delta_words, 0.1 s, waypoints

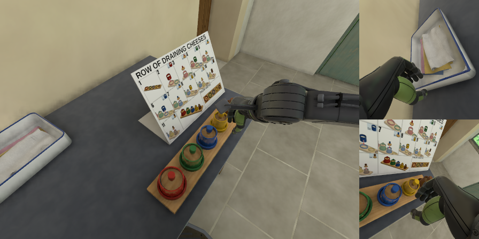R 170 408 321, -2 100 0, 0 0 100, 28, tips 15 25 124, 21 68 125, 4 68 125, -12 69 122, -27 71 109. L -690 462 114, -22 96 17, -26 11 -96, 28, tips 15 -26 124, 21 -69 125, 4 -69 126, -12 -69 121, -27 -71 109. Base. Head 0 50. Camera 567, 0 77 64, 100 0 0

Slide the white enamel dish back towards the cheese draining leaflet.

R tipaway 0 close 1t500500500i500500500m500500500r500500500l500500500 L left 12 near 32 tipaway 0 close 1t500500500i500500500m500500500r500500500l500500500 B504496479 E501500
